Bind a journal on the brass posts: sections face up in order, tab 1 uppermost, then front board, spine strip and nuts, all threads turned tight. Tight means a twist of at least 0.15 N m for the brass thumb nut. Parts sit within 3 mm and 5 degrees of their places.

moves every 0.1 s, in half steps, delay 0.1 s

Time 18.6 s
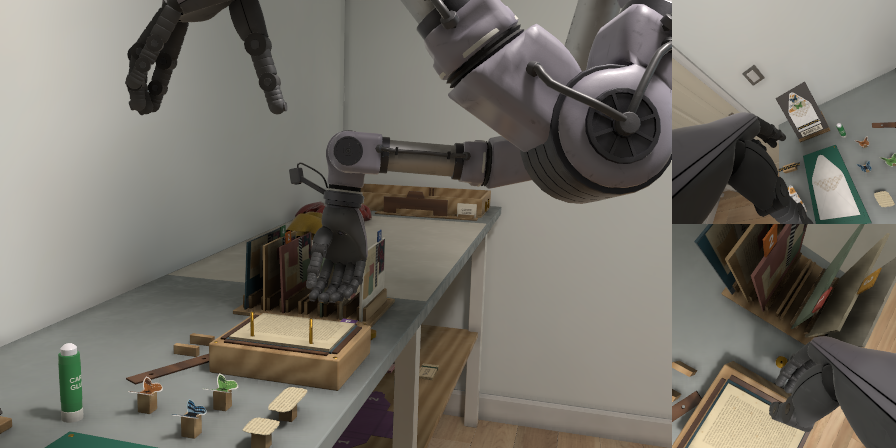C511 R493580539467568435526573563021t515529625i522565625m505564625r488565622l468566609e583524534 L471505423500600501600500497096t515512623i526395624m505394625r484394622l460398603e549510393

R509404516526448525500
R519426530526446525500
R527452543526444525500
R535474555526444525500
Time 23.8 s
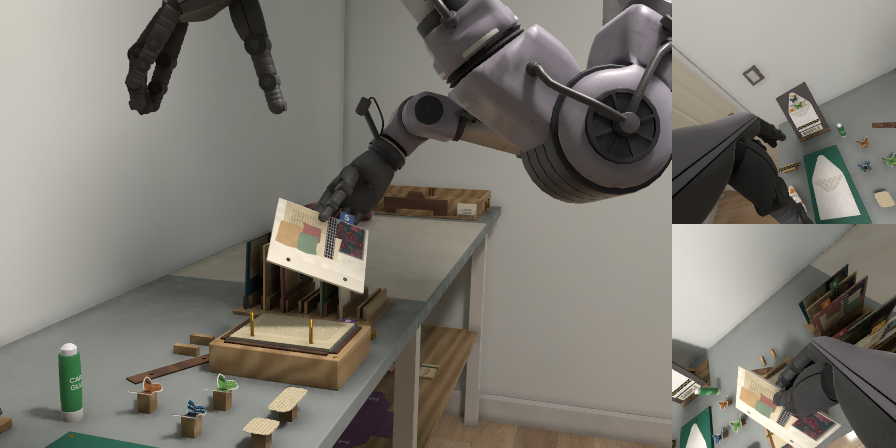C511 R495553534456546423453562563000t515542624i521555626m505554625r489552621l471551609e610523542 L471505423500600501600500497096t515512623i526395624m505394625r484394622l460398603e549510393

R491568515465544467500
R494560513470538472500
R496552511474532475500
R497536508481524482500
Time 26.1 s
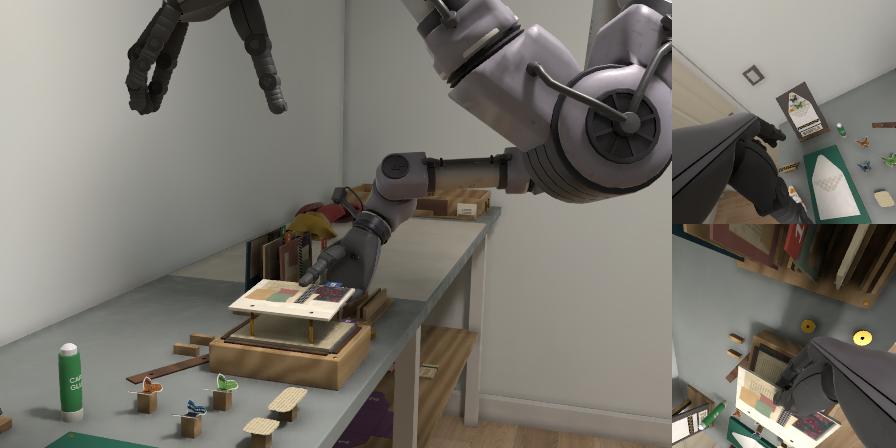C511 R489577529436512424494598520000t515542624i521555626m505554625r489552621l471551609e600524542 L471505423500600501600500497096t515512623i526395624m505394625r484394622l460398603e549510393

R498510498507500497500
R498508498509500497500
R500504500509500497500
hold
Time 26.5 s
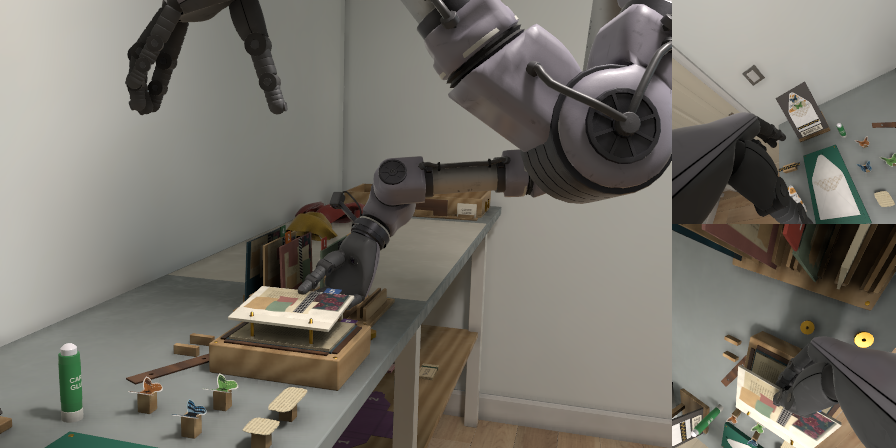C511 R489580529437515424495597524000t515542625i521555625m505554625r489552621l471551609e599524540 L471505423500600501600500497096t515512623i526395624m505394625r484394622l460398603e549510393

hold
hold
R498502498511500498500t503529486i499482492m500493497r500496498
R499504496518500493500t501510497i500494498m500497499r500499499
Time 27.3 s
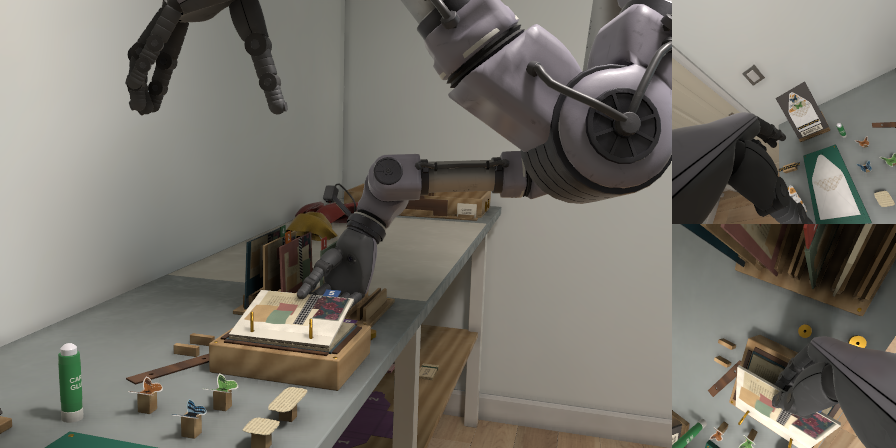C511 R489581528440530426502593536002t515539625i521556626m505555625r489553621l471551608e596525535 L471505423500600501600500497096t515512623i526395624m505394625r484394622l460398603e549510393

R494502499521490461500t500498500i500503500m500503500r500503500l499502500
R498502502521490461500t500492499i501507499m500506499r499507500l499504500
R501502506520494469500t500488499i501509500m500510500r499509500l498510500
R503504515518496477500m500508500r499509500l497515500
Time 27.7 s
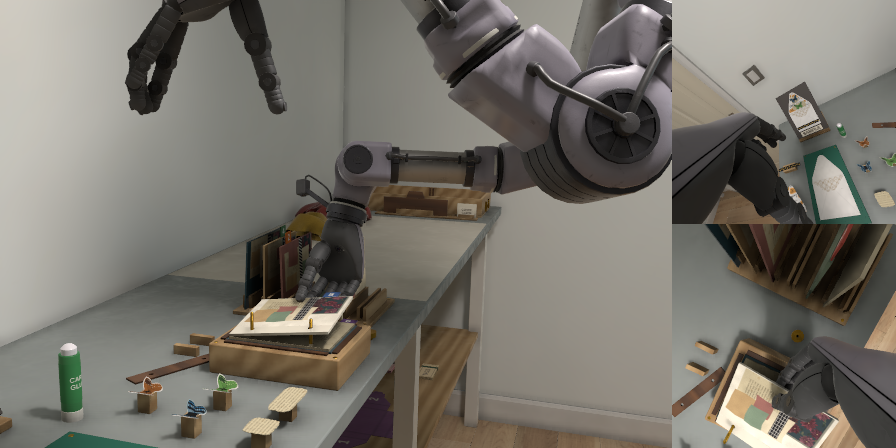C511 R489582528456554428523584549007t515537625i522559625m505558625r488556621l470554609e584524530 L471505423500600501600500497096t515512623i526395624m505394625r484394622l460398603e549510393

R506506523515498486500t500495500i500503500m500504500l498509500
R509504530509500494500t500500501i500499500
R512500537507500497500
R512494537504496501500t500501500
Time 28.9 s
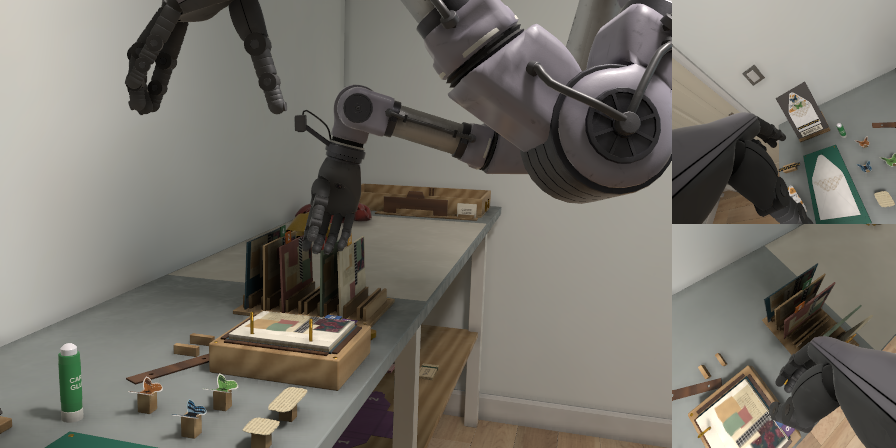C511 R491560545479576438485560579021t515529624i522565625m505565626r488565621l468566609e584524538 L471505423500600501600500497096t515512623i526395624m505394625r484394622l460398603e549510393

R470486580524448523500
R469490584524448523500
R467490585526448525500
R469492584524450525500
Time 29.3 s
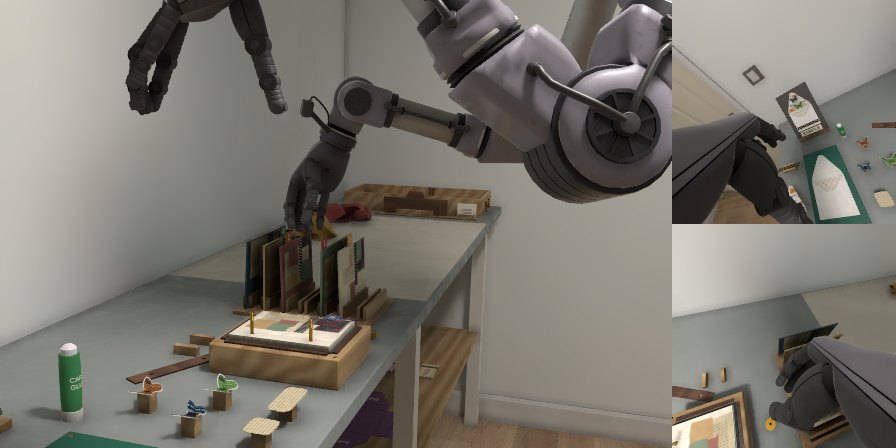C511 R486557560488583446450542576021t515529624i522565625m505565626r488565621l468566609e584520554 L471505423500600501600500497096t515512623i526395624m505394625r484394622l460398603e549510393

R471498584524450525500
R472504580524452525500
R475516571522456522500
R477526563519460520500
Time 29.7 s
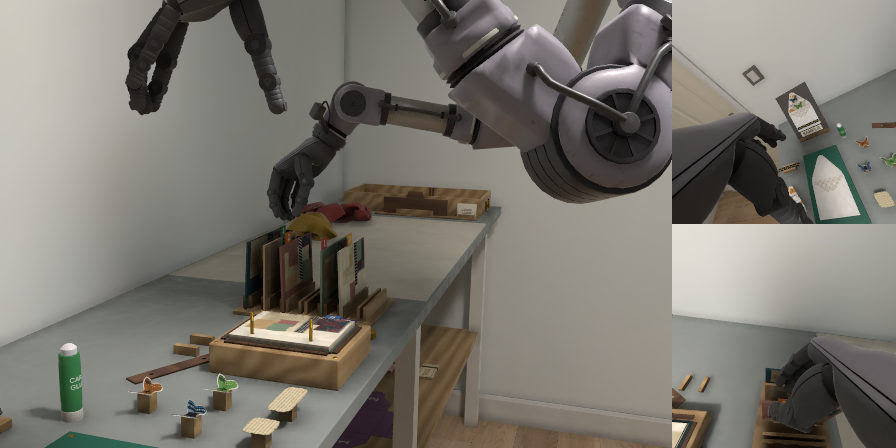C511 R479556580491591459416516553021t515529624i522565625m505565626r488565621l468566609e584513568 L471505423500600501600500497096t515512623i526395624m505394625r484394622l460398603e549510393

R483524548514472515500
R490516531510484510500
R496510513505492505500
hold
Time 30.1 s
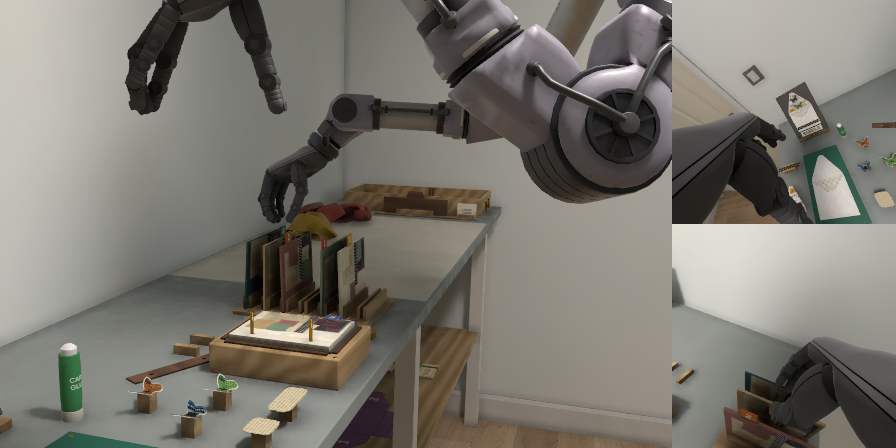C511 R475560591489594467406501533021t515529624i522565625m505565626r488565621l468566609e581509573 L471505423500600501600500497096t515512623i526395624m505394625r484394622l460398603e549510393

hold
R500500500
R500504500t500501500i500498500m500497500r500499500
R500522500t500505500i500495500m500494500r500496500l501497501
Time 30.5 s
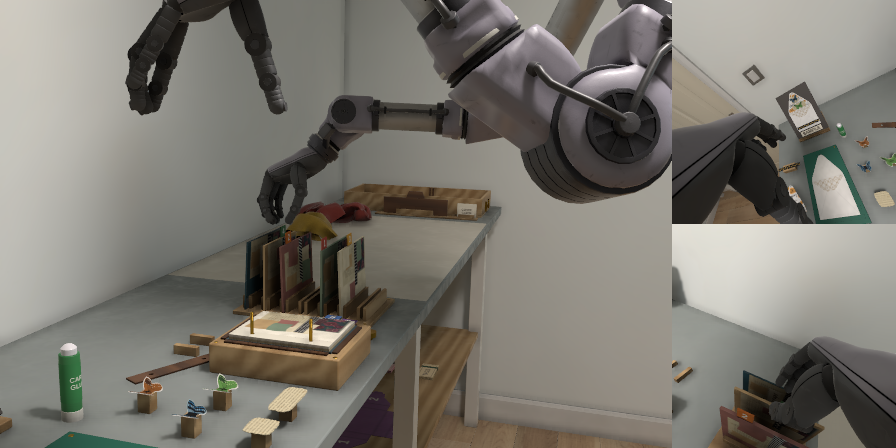C511 R475561592489594468405500532021t515529624i522565625m505565626r488565621l468566609e580509573 L471505423500600501600500497096t515512623i526395624m505394625r484394622l460398603e549510393

R500542500500498500500i499495500
R498550500i499494500m500494499r500496500l501496500
R498542500t500504500i499494500m500494500r500496500l501494500
R500528500t500504500i499494500m500494500r500496500l501494500
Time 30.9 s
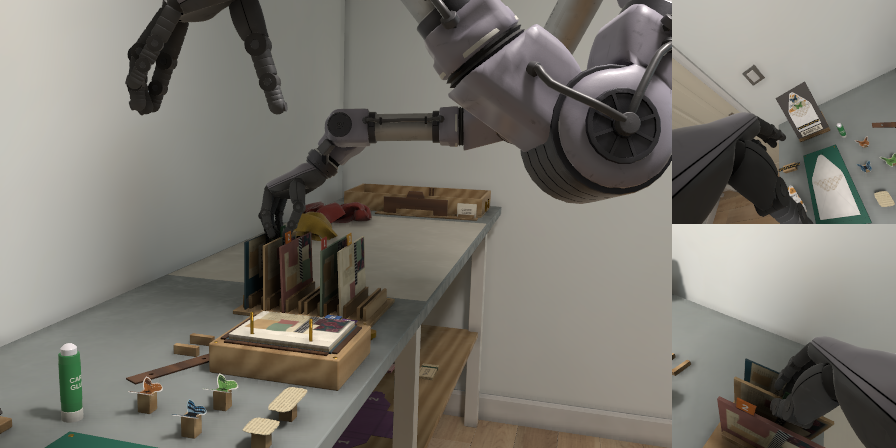C511 R474568592489594467405500531011t515533624i522559626m505559626r488561621l469563610e578510571 L471505423500600501600500497096t515512623i526395624m505394625r484394622l460398603e549510393

R500516500i499494500m500495500r500496500l501495500
Rt500504500i500495499m500495499r500495500l501494500
Rt500501500i500497499m500499499r500495500l501494500
Rt501515495i499492497m500496498r501493500l502492500
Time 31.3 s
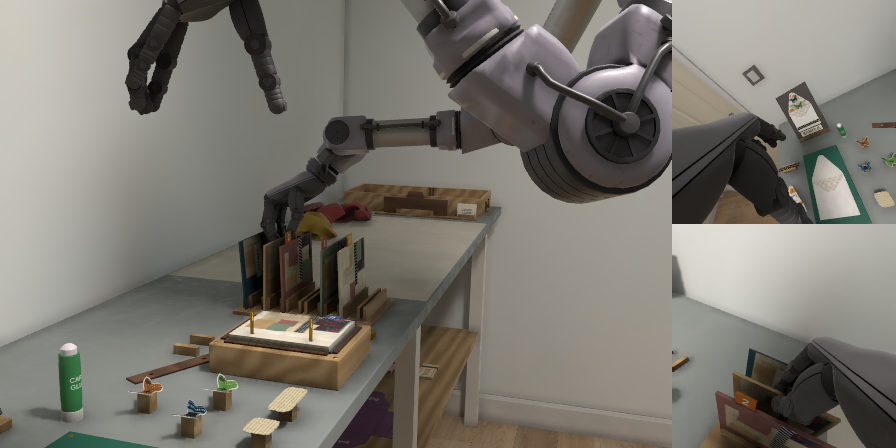C511 R474572592489594467405500532002t515536625i521552626m505553626r488555621l470556610e576511569 L471504423500600501600500497096t515512623i526395624m505394625r484394622l460398603e549510393

Rt503529486i499486493m500493496r501493500
Rt505538478i498480489m500489494
Rt505537479r501493497l500495498
Ri498479490m500489495r501491496
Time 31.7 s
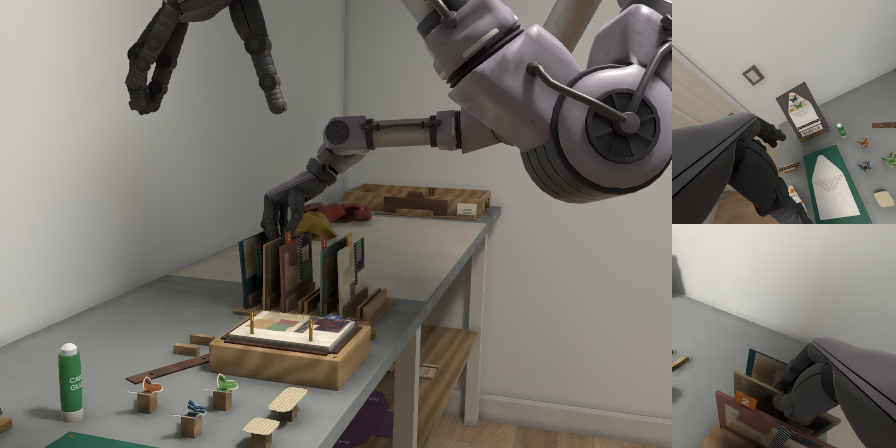C511 R474572592489594468405500531000t515539624i521552625m505552625r489552623l471551610e576511569 L471505423500600501600500497096t515512623i526395624m505394625r484394622l460398603e549510393

R500498500t506536480l500495498
R500492502r501492496l500496499
R498482500l500497499
R497466493498502500500
R493450482494502501500l500496499
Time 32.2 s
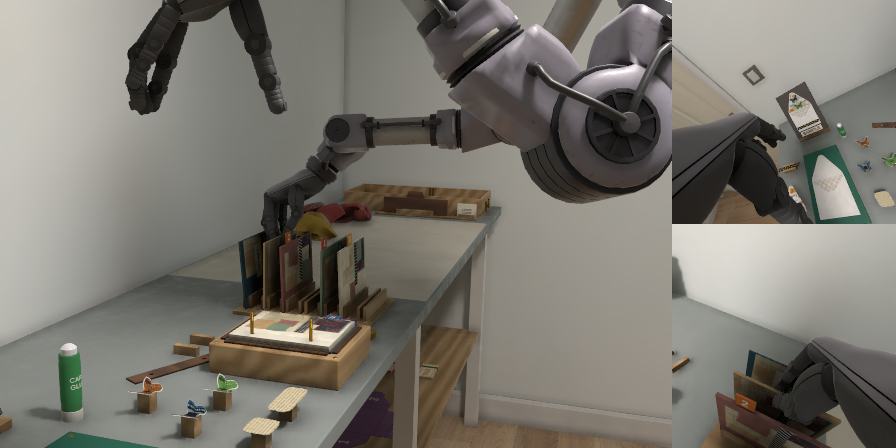C511 R474570592489594467405500531000t515538624i521551625m505551625r489551622l471551610e577511570 L471505423500600501600500497096t515512623i526395624m505394625r484394622l460398603e549510393

R486436465487502504500
R479426446481502507500
R473422422472500509500
R469424409468500510500
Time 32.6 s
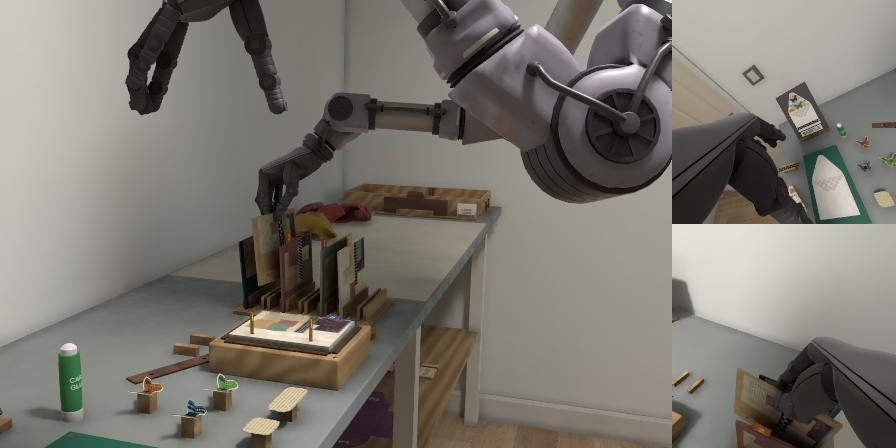C511 R472559586487591462405500532000t516539624i521552626m505551625r489549621l472548609e579510572 L471505423500600501600500497096t515512623i526395624m505394625r484394622l460398603e549510393

R469426401464502510500
R474436404464506506500
R486452410464514500500
R500474421463522491500
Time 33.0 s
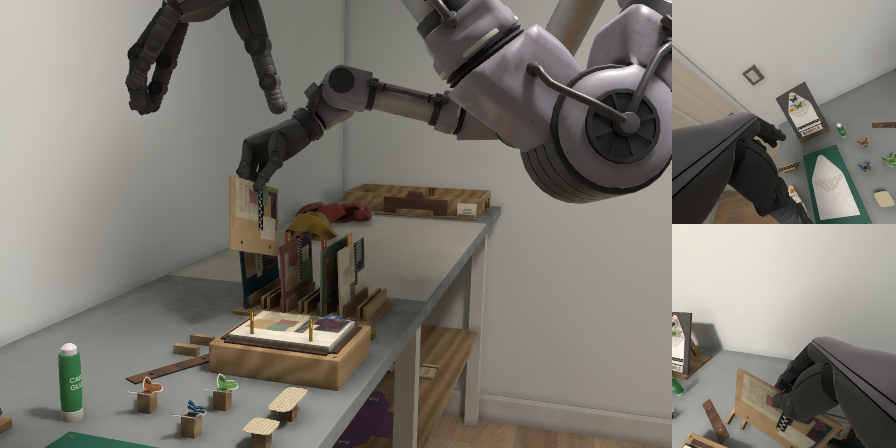C511 R465543566480579442406501533000t516539624i521552626m505551625r489549621l472547609e578512567 L471505423500600501600500497096t515512623i526395624m505394625r484394622l460398603e549510393

R515498427463530481500
R525516437464538475500
R533530449463542471500
R540540458463542467500
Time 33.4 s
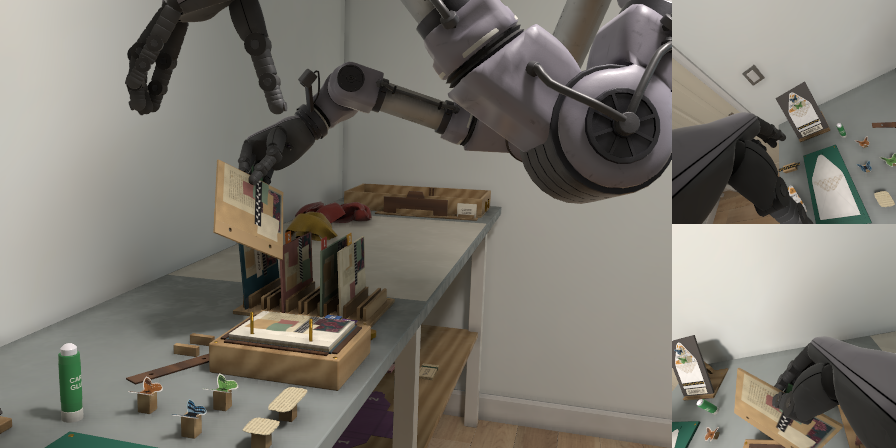C511 R466539547472561426417523550000t516539624i521552626m505551625r489549621l472547609e581518557 L471504423500600501600500497096t515512623i526395624m505394625r484394622l460398603e549510393

R543552473463542467500
R548560484463542467500
R550566491463542469500
R552570493463542467500
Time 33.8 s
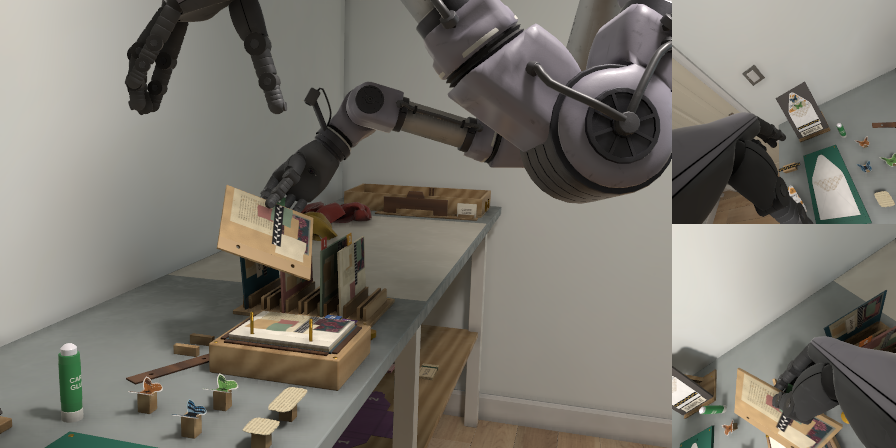C511 R474547541462549422441552561000t516539624i521552626m505551625r489549621l472547609e589522548 L471504423500600501600500497096t515512623i526395624m505394625r484394622l460398603e549510393

R552568495465542467500
R551568497465542467500
R548562494468538472500
R540552495472532475500
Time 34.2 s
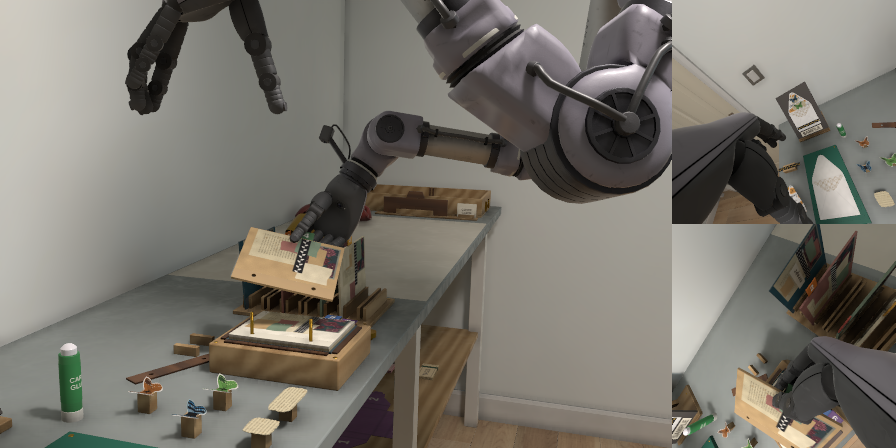C511 R485561539448539424475578557000t516539624i521552626m505551625r489549621l472547609e598524544 L471505423500600501600500497096t515512623i526395624m505394625r484394622l460398603e549510393

R527536497481522482500
R516522499488514490500
R508510499495506495500
hold
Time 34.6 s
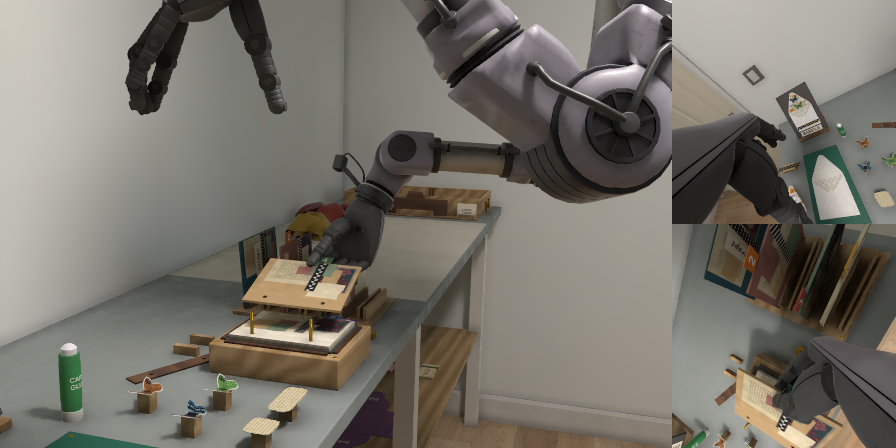C511 R492571538438534430500590543000t516539624i521552626m505551625r489549621l472547609e603524543 L471505423500600501600500497096t515512623i526395624m505394625r484394622l460398603e549510393

hold
hold
R500500500500500500500i498478488m500492495l499499500
Rl499499500
Rr500495498l499499500
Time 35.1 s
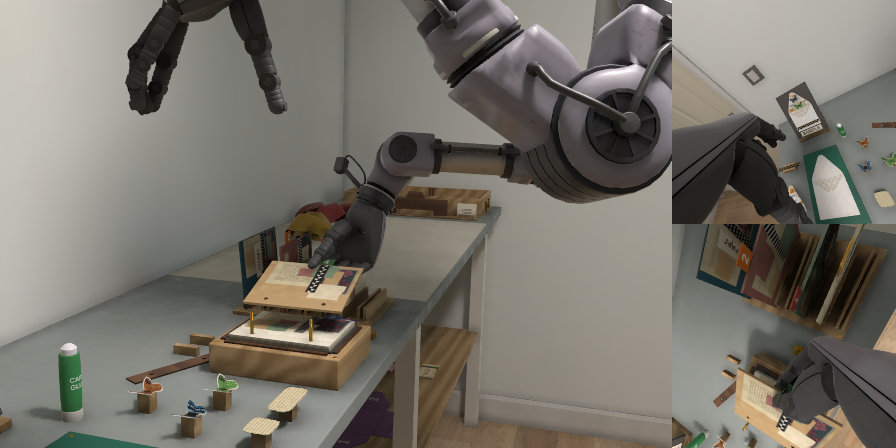C511 R492572538438534430502590543000t516539624i521552626m505551625r489549621l472547609e603524543 L471505423500600501600500497096t515512623i526395624m505394625r484394622l460398603e549510393

Rl499499499
Rl499499499
Rl499499500
Rm500492496l498500500
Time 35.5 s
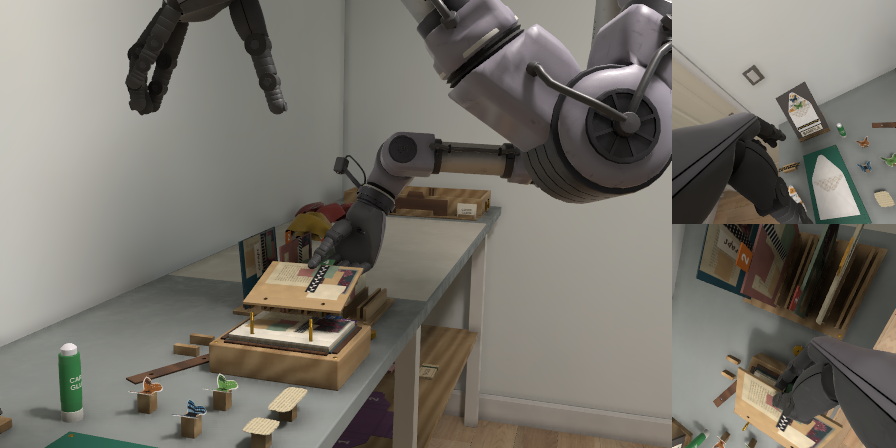C511 R492572538438534430502590543000t516539624i521553626m505551625r489548621l472547608e603524543 L471505423500600501600500497096t515512623i526395624m505394625r484394622l460398603e549510393

R497500491496500501500l498500500
R493504482491500503500l499499500
R489508470489502506500l498500500
R486510463487502506500
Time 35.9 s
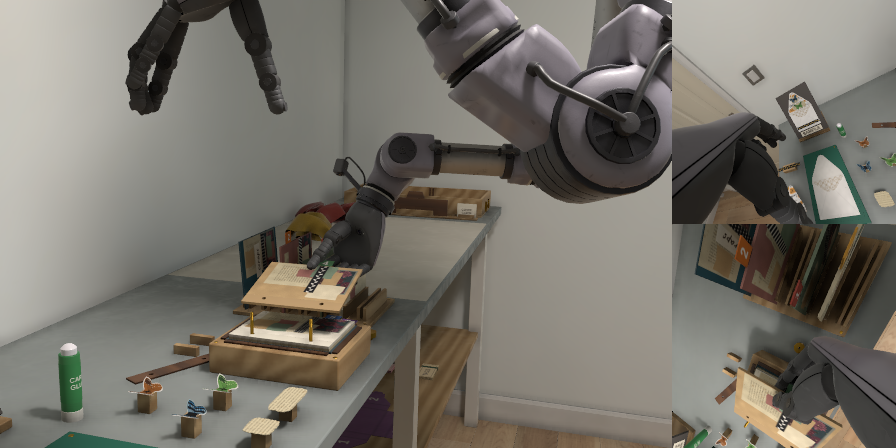C511 R492572537437532429501592540000t516539624i521553626m505551625r489549622l472548609e602524542 L471505423500600501600500497096t515512623i526395624m505394625r484394622l460398603e549510393

R488516465487500506500r500494497l500499499
R490516476489500504500
R497518485491500503500
R499516494l499501500
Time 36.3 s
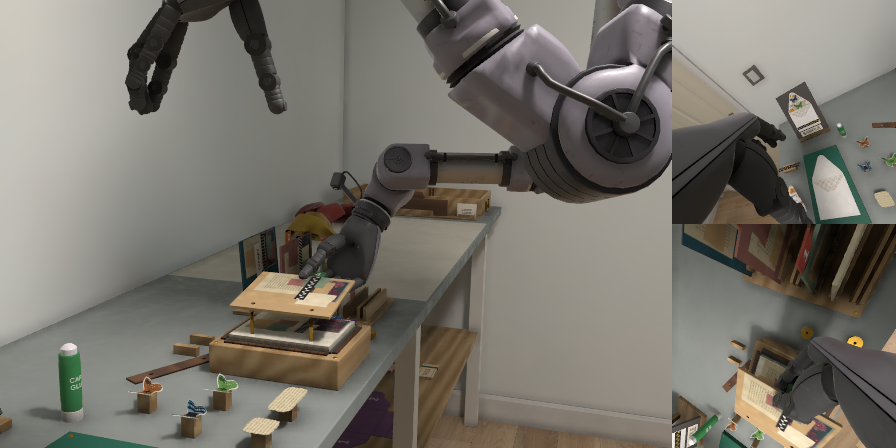C511 R489575530435522427497595532000t516539624i521553626m505551625r489548621l472547608e601525538 L471505423500600501600500497096t515512623i526395624m505394625r484394622l460398603e549510393

R500514498502500498500
R500512498507500497500
R498508498509500497500
R498504498509500497500
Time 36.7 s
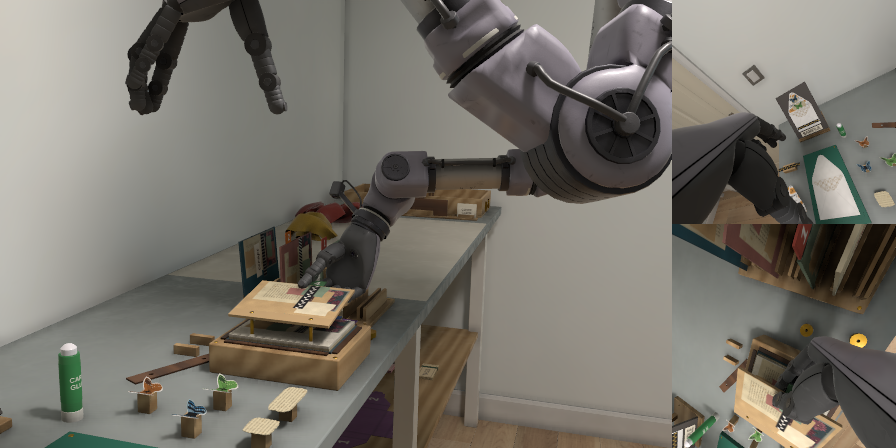C511 R489578529436523427498595532000t516539624i521553626m505551625r489548621l472548608e600525537 L471505423500600501600500497096t515512623i526395624m505394625r484394622l460398603e549510393

hold
hold
hold
R500502500502500498500t502519492i499488495m500496498r500497499
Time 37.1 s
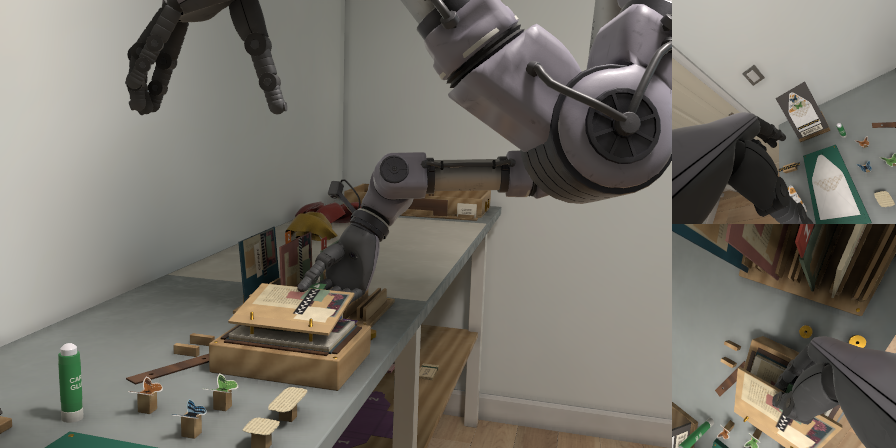C511 R489579528436527428499593536000t516539624i521553626m505551625r489548621l472548608e599525535 L471505423500600501600500497096t515512623i526395624m505394625r484394622l460398603e549510393

R498504500505500497500t501500500i500499500m500499500r500499500
R498502500505498493500t500499500i500501500m500501500r500501500l500501500
R498502498507496485500
R496502497511492472500t499500499i500501499m500501499r500502500l500502500
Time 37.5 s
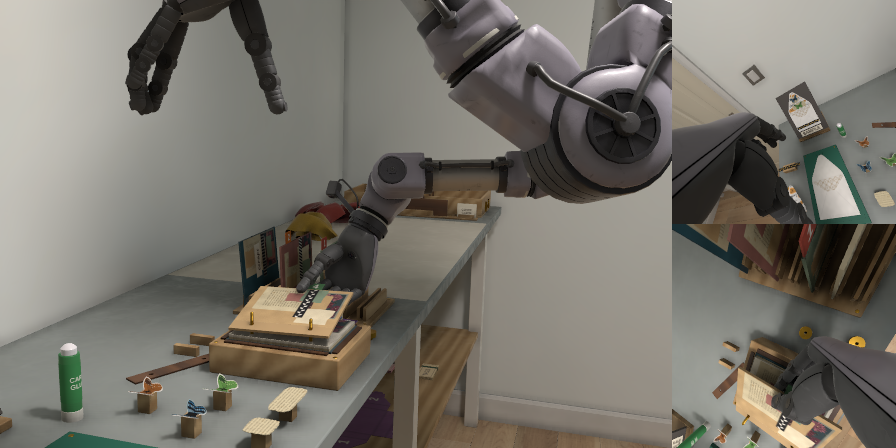C511 R489579528437530428501592538001t516537624i521554626m505551625r489549622l472548608e598525534 L471505423500600501600500497096t515512623i526395624m505394625r484394622l460398603e549510393

R494502499515488460500i500501500m500502500r500502500l500502500
R496502501518488458500t500496500i501505500m500506500r500504499l499505500
R497504504519490461500t499492500i501509500m500510500r499511499l497512501
R502506513517494471500t499490500i501509499m500510500r499510500l497512501
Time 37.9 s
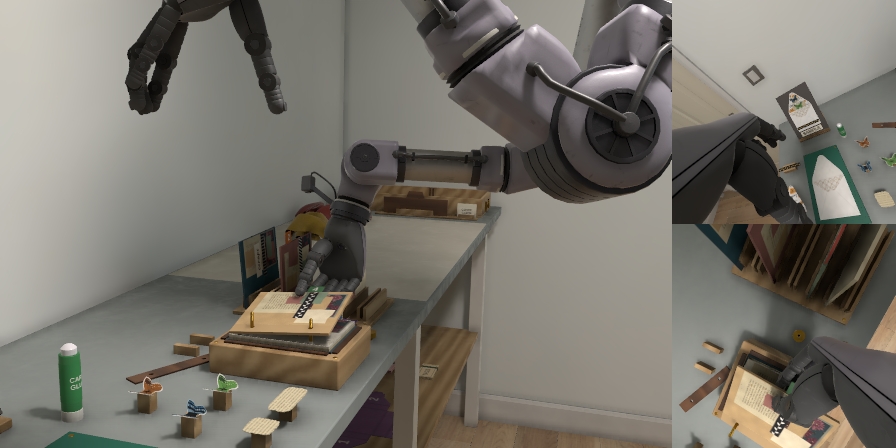C511 R488580528452551428520586548004t516536623i521556626m505554625r489552622l471551608e587525531 L471504423500600501600500497096t515512623i526395624m505394625r484394622l460398603e549510393

R504506521516498480500t499494501i501507500r499510500l498512501
R511508530512498488500t500499500i500503500r499506501l499506500
R512504535509498495500
R512492537506494501500t500502500m500501500
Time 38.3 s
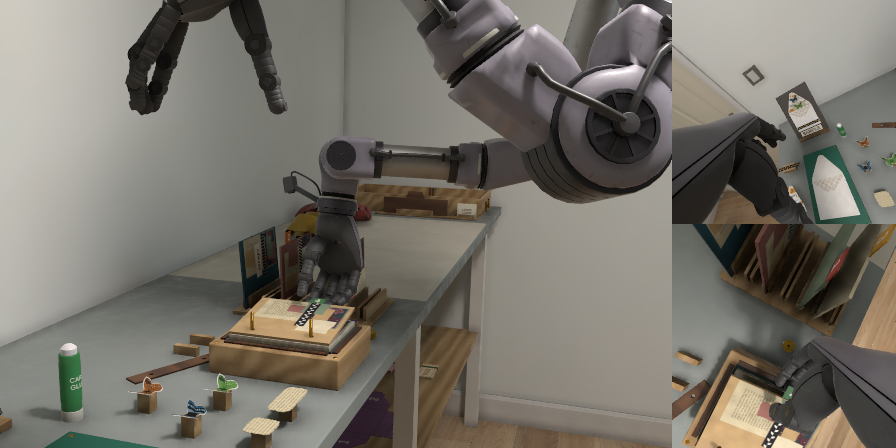C511 R490582532463565433531576557022t515527624i522565625m505564625r488563621l468564609e579524529 L471505423500600501600500497096t515512623i526395624m505394625r484394622l460398603e549510393

R512478535507488505500
R508450526512474512500
R505424519519460518500
R503410515524452523500
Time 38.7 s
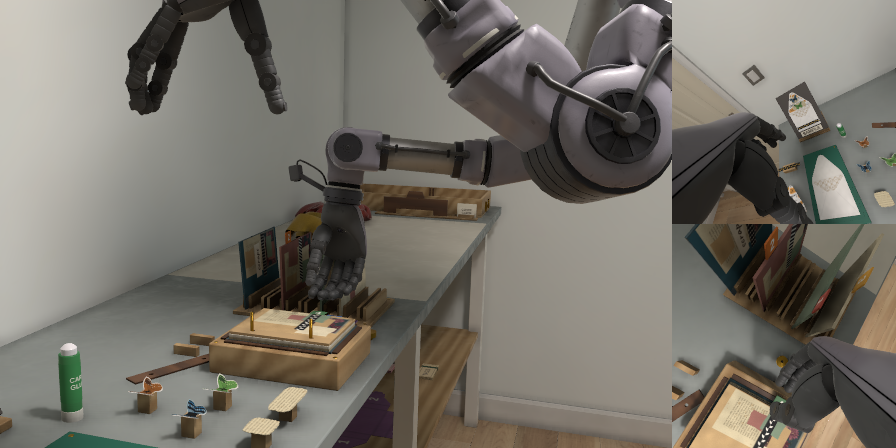C511 R492577540468568435522573565021t515529624i522565625m505565625r488565622l468566609e583524534 L471505423500600501600500497096t515512623i526395624m505394625r484394622l460398603e549510393

R503410519526448525500
R511430530526446525500
R516454546526446525500
R524474559526444525500
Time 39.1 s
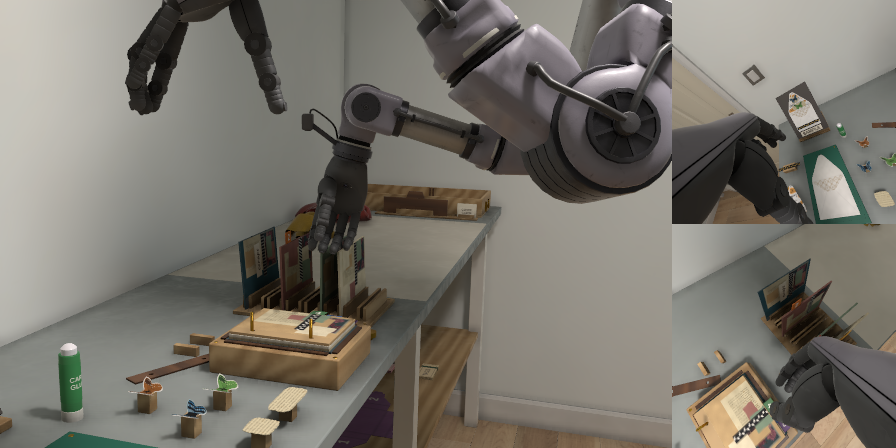C511 R494560544479576438484559579021t515529624i522565625m505565625r488565622l468566609e588524537 L471504423500600501600500497096t515512623i526395624m505394625r484394622l460398603e549510393

R525488565524446525500
R526490570526446525500
R527492568526448525500
R529494568526446525500
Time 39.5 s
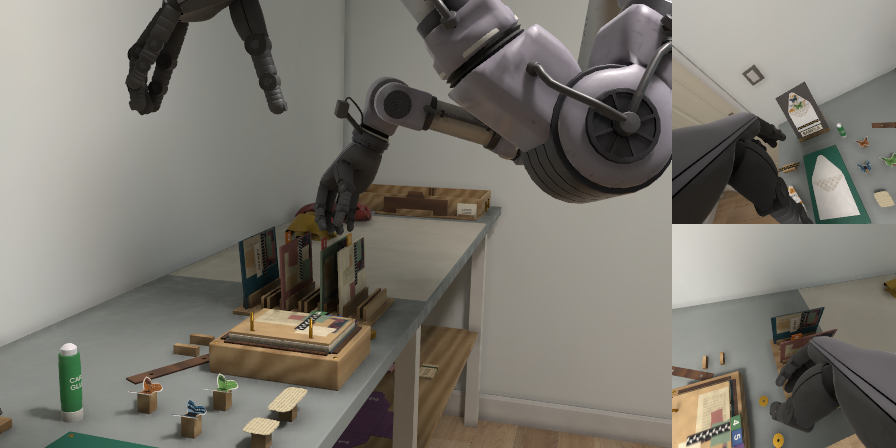C511 R500556558488584448443537573021t515529624i522565625m505565625r488565622l468566609e601520555 L471505423500600501600500496096t515512623i526395624m505394625r484394622l460398603e549510393

R529500566524448525500
R527512566524448525500
R524524557522454522500
R519526544517464517500
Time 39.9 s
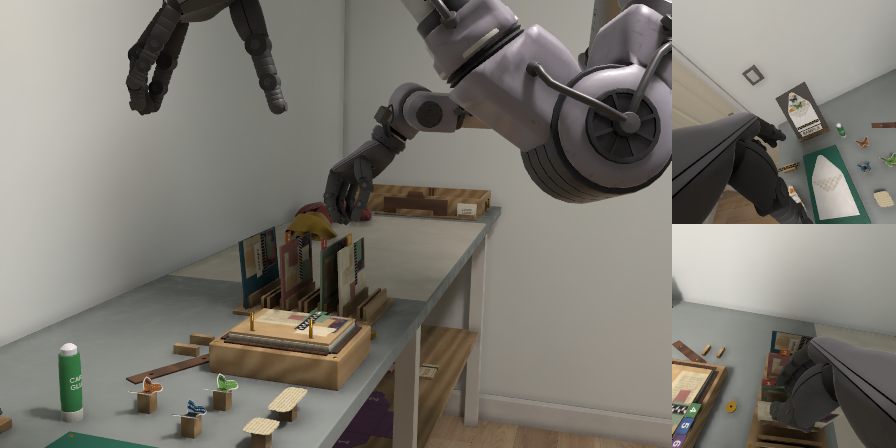C511 R506557573491591461414512549021t515529624i522565625m505565625r488565622l468566609e614506578 L472505423500600501600500496096t515512623i526395624m505394625r484394622l460398603e549510393

R513520529510478512500
R505510515505490505500
hold
R500500500500500500500
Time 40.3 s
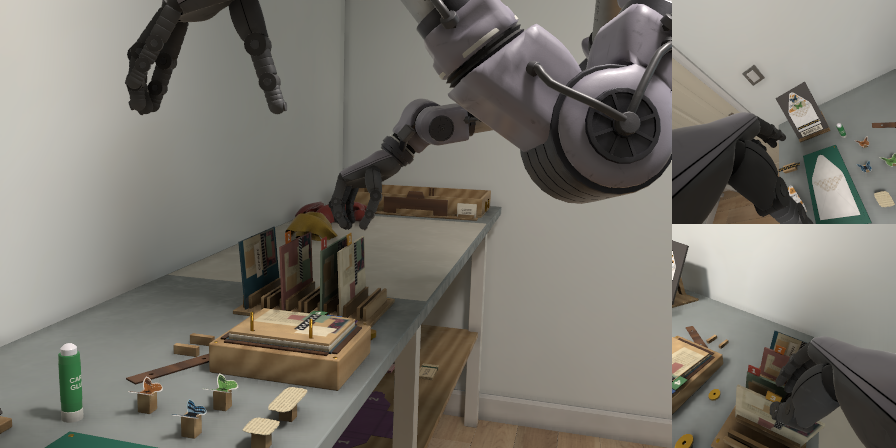C511 R509561580489594467405500532021t515529624i522565625m505565625r488565622l468566609e618499585 L471505423500600501600500497096t515512623i526395624m505394625r484394622l460398603e549510393

hold
hold
R494522501499500496500t500501500i500499500m500499500r500497500l500498500
R489544502497500493500t500504500i500495500m500495500r501494500l501495500
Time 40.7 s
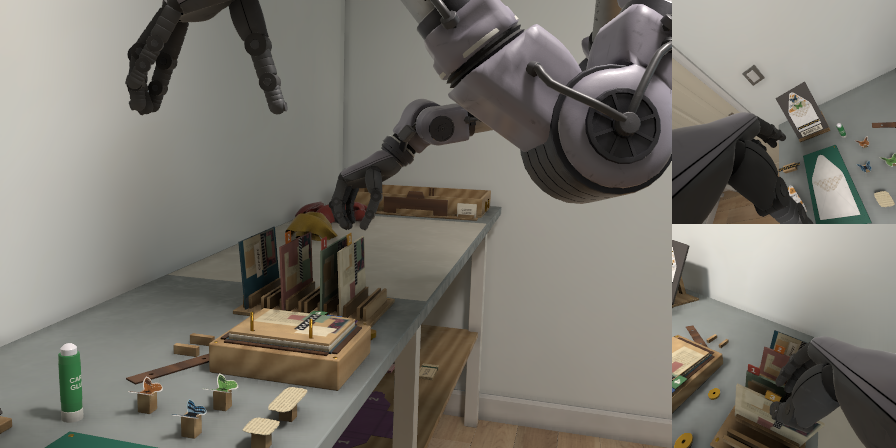C511 R509561580490594467405501532021t515529624i522565625m505565625r488565622l468566609e618499585 L471505423500600501600500497096t515512623i526395624m505394625r484394622l460398603e549510393

R490550498497500495500
R498542500t500504500i500495500m500495500r501494500l501495500
R502528500t500504500i500495500m500495500r501494500l501495500
R500514500t500504500i500495500m500496500r501494500l501495500
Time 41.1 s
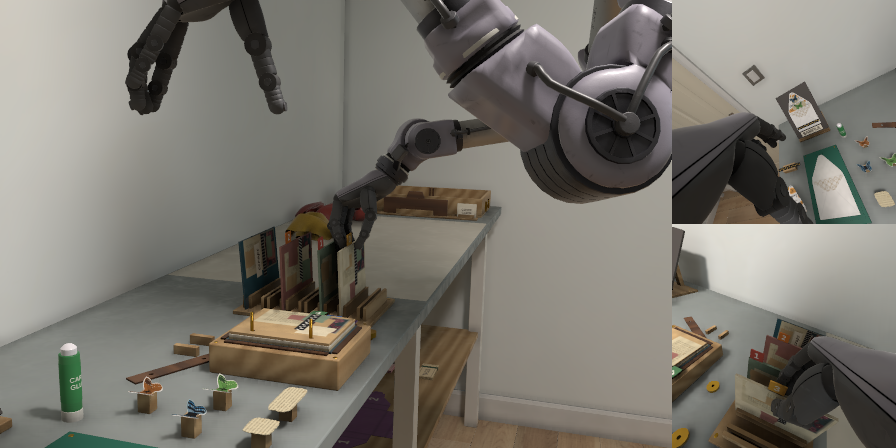C511 R507570580492594466405504532012t515533624i522560625m505560625r488559622l469561609e614506578 L471505423500600501600500497096t515512623i526395624m505394625r484394622l460398603e549510393

R500508500t500504500i500495500m500497501r501494499l501495500
Rt500504500i499495500m500496501l501495500
Rt500501500i500495500m500496501r500499500l501496500
Rt501507497i500496498m500499499r500499499l501496500
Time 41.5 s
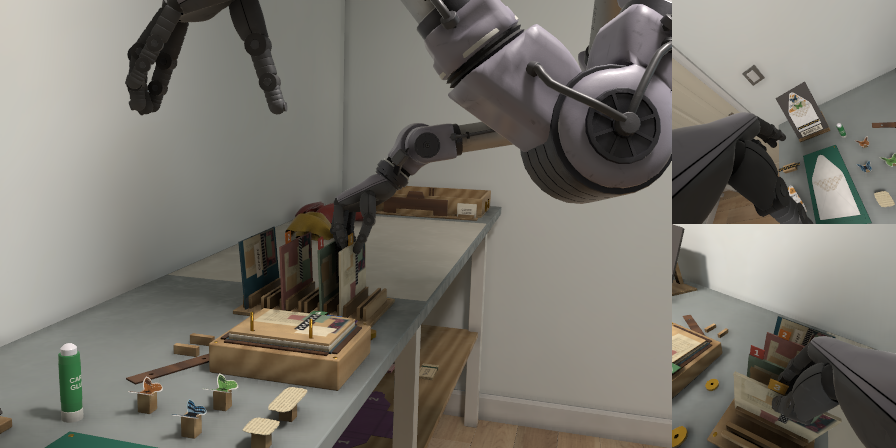C511 R508572580492594466405504532002t515536625i521554626m505553626r489553622l470554609e613507577 L471505423500600501600500497096t515512623i526395624m505394625r484394622l460398603e549510393

Rt503522491i499490495m500496497r500497499
Rt505536482i499484491m500493495r500495498
Rt505537480i499482491m500491495l500497499
R500498500i498481491m500490495r500494497l500496499
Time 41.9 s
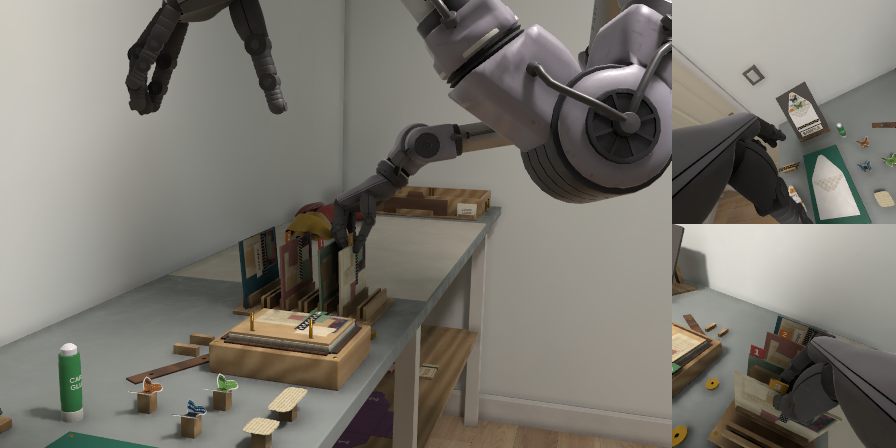C511 R508572580492594466405504532000t515539624i521552625m505553625r489553622l471552610e613507577 L471505423500600501600500497096t515512623i526395624m505394625r484394622l460398603e549510393

R500492500
R500482500i498481490
R497466493498500500500l500496499
R493450484494500501500
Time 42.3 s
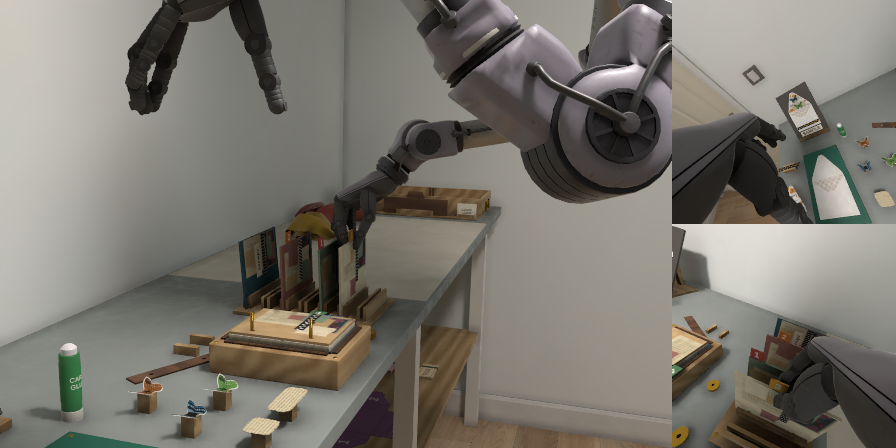C511 R508570580492594466405504531000t514539624i521552625m505552625r489552621l471552610e614506578 L471505423500600501600500497096t515512623i526395624m505394625r484394622l460398603e549510393

R486436465487502504500
R481428446481502505500
R473424424472500507500i498479490r500497499l499498499
R467424409468500510500
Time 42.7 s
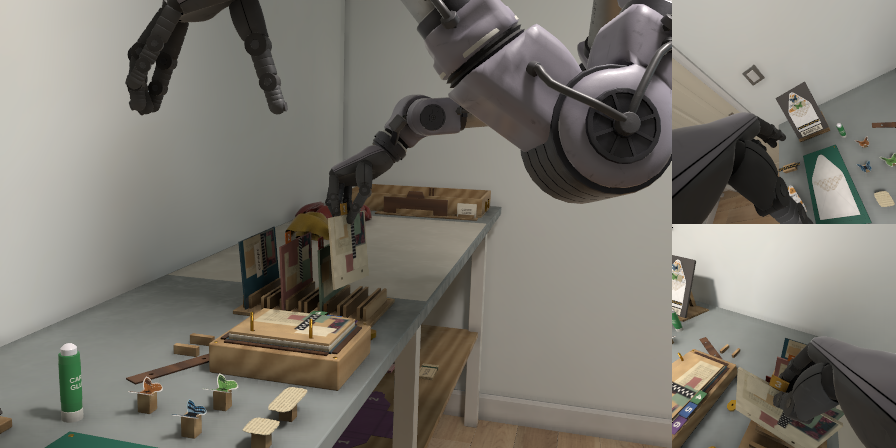C511 R504555571489589456405504531000t515540623i521553625m505552625r489551621l471549609e615502583 L471505423500600501600500497096t515512623i526395624m505394625r484394622l460398603e549510393

R467426403464502510500
R470436407464506508500i498478489r500496498l499500500
R472450416465514502500
R475472424465522492500l499500500
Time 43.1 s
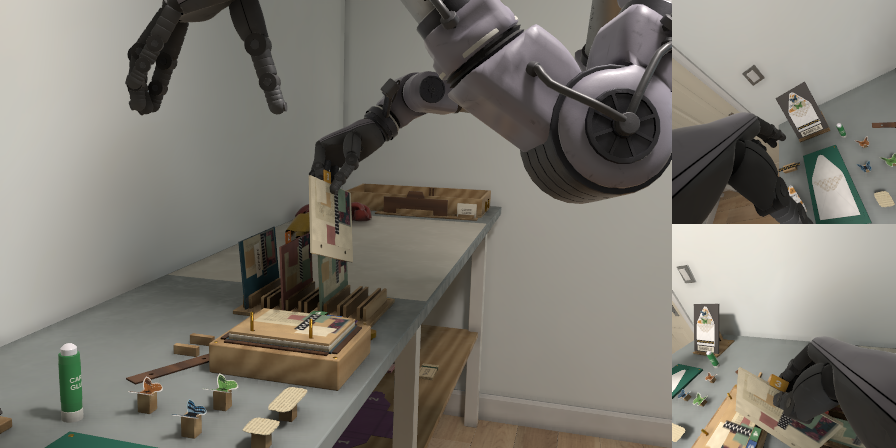C511 R497540550482575436406506534000t515540623i521554625m505552625r489551621l472549609e612507578 L471505423500600501600500497096t515512623i526395624m505394625r484394622l460398603e549510393

R479496437465532482500r500497499l499500500
R482514450464538475500i498478488l499500500
R488530463464542471500l499499500
R492540474465544469500r500496498l499499500
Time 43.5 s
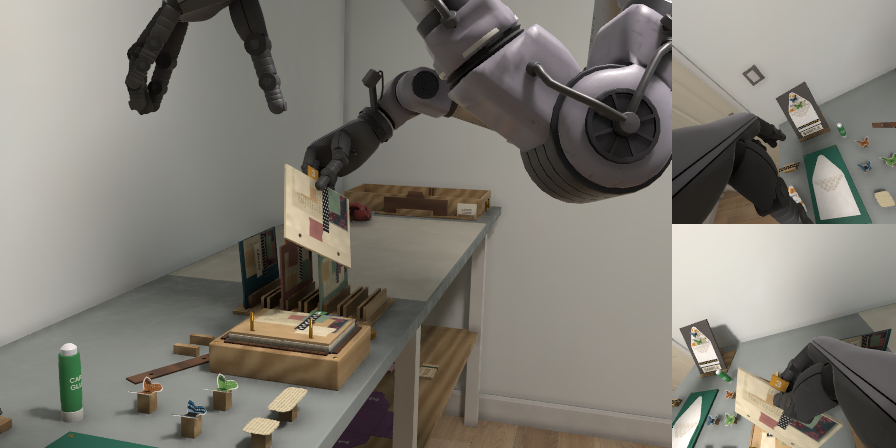C511 R492540537474559423419530551000t515540623i521553625m505552625r489551621l471550609e607518559 L471505423500600501600500497096t515512623i526395624m505394625r484394622l460398603e549510393

R498552487465544469500i498478489l499499500
R502562500467544468500t505534481l499499500
R505566509467542468500l498499500
R505568509465544469500l498499500
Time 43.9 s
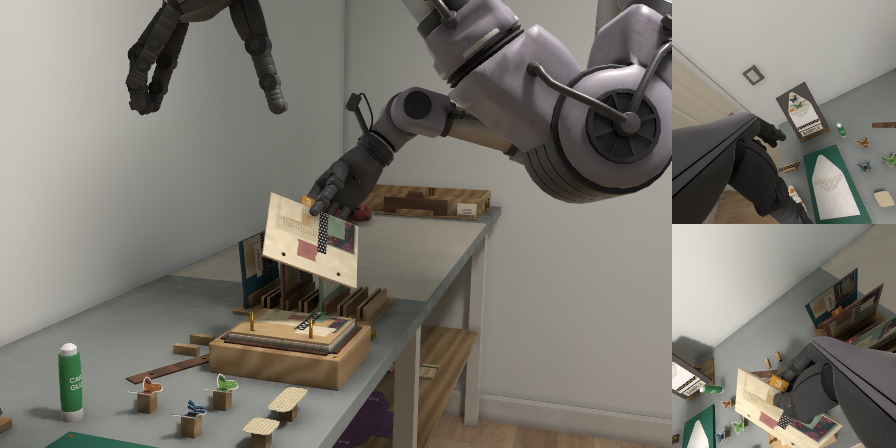C511 R492549535462547421444557561000t515540623i521554625m505552625r489551621l471549609e606523546 L472505423500600501600500497096t515512623i526395624m505394625r484394622l460398603e549510393

R506570511465546467500l498498499
R506568509467544468500l498498499
R505560509470538472500l498499500
R505552507474532477500r500497499l498500500
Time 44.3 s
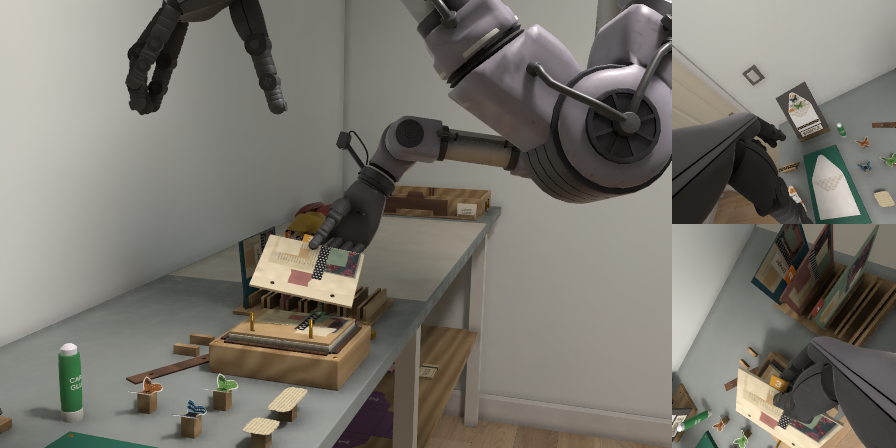C511 R492563537446538425480581555000t515540623i521554625m505552625r489550621l472549608e605523543 L471505423500600501600500497096t515512623i526395624m505394625r484394622l460398603e549510393

R503538507481524482500l498500500
R501524504490516488500l498499500
R502510502495508493500l498499500
Rr500496498l498499500
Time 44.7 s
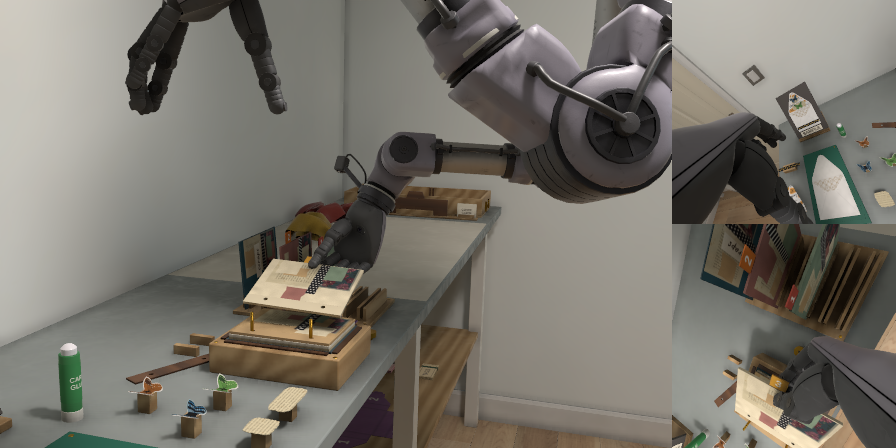C511 R492572538437535430501590544000t515540623i521554625m505552625r489551621l471550609e603524543 L471505423500600501600500497096t515512623i526395624m505394625r484394622l460398603e549510393

Rl498499500
Rl498499500
Rl498499500
Rl498498499
Ri498477488l497498499
Rl497499500
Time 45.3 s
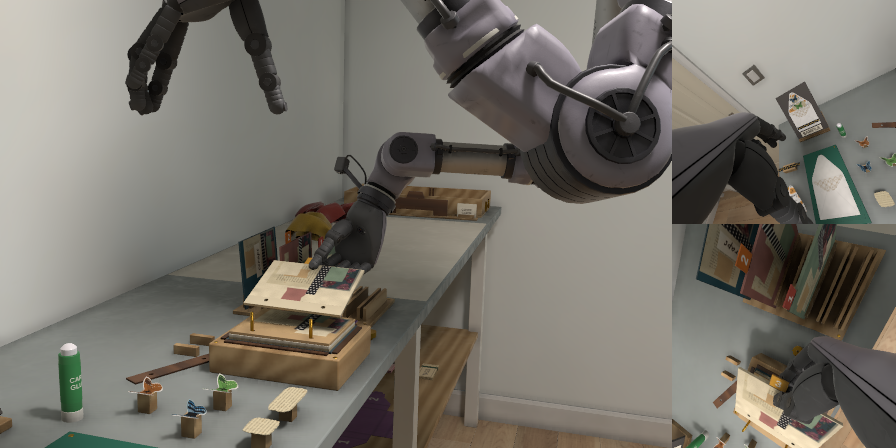C511 R493572539437535430502590543000t515540623i521554625m505552625r489551621l471549609e603524543 L471505423500600501600500497096t515512623i526395624m505394625r484394622l460398603e549510393

Rr500497499l497500500
Rl497500500
R498500498l497499500
R497502493496500501500r500496498l497500500
